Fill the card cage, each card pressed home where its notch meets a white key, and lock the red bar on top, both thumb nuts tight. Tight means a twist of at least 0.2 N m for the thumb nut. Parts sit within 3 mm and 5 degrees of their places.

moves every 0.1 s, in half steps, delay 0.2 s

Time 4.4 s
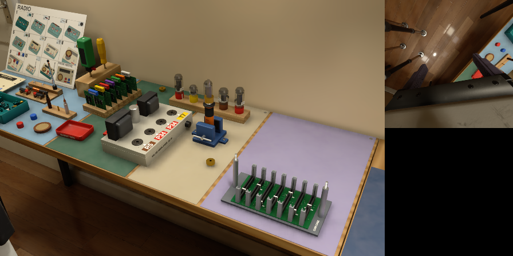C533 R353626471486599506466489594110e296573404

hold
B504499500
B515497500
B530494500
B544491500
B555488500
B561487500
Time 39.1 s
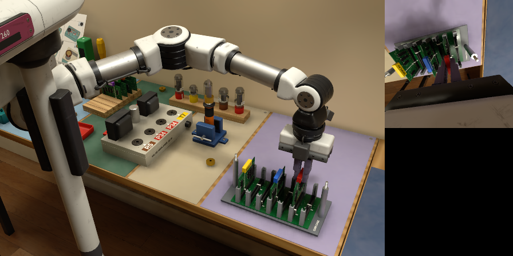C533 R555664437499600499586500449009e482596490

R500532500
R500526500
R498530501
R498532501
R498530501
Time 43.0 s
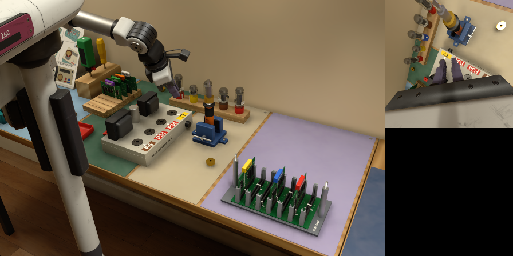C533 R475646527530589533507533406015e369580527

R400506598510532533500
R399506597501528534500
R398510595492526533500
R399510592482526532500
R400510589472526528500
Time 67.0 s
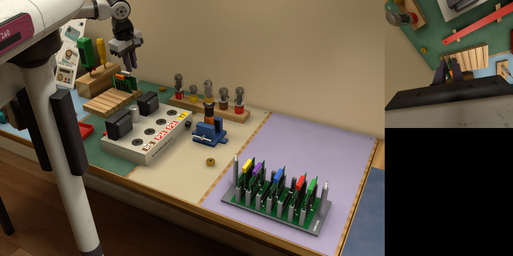C533 R433650584503600508439508422015e359588524

R455534557493492504500
R472534535498494501500
hold
R498504504
R500498500501500502500
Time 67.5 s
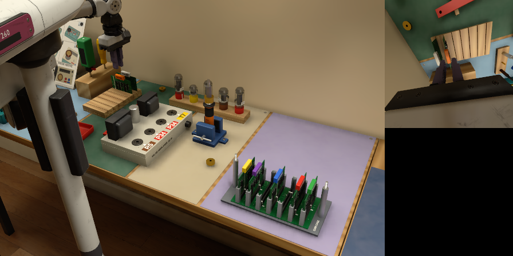C533 R423657597501600500444500417015e364593528

R501500502
hold
R500504500
R502524499499500498500
R503548501498500497500
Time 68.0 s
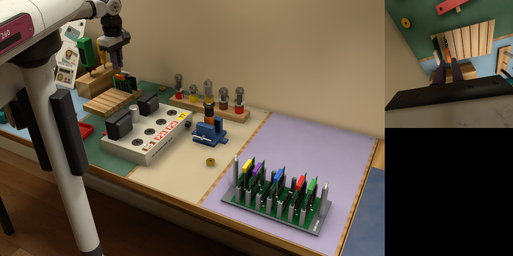C533 R423657597500600500444500417015e364593528

R504556502
R502548503
R501534502
R502522503500500500485
hold
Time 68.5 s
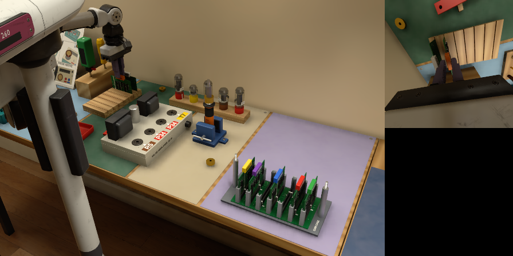C533 R423668598501600499444500417015e364599529

R503504501
hold
hold
hold
R500496500
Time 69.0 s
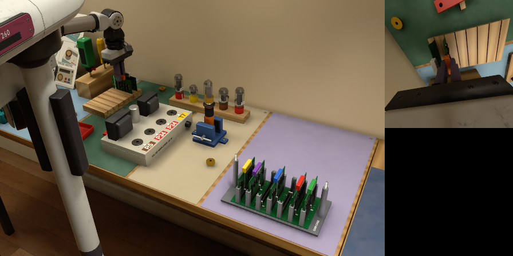C533 R424670598501600499444500417009e365600529

R500478500
R500452500
R500424500
R502406496
R508396482502496499500
R519398461504492500500
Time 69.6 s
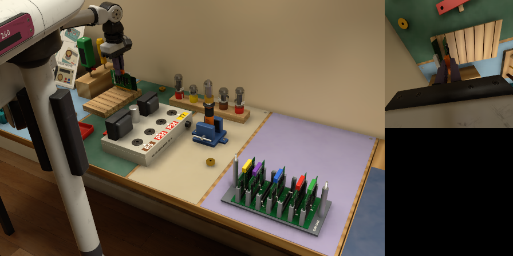C533 R424659598501600499444500417009e365593528

R536422430512488497500
R550452403522484494500
R557476388529482490500
R559484384533480485500
R561488383533476481500e456470456
